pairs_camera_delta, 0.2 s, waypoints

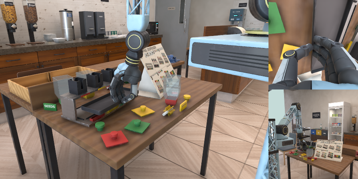R -56 40 893, -26 85 46, -81 -45 38, 0, tips 0 -13 174, 30 8 177, 0 7 177, -30 7 177. Base. Camera 409, -1 -94 -33

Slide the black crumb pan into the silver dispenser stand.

position x=-24 y=-2 z=+16 rotation rx=+1.0 ry=-0.5 rz=+1.4 thumb thumb_x=+0 thumb_y=+24 thumb_z=-12 index index_x=+0 index_y=-15 index_z=-7 middle middle_x=+0 middle_y=-16 middle_z=-8 ring ring_x=+0 ring_y=-15 ring_z=-7
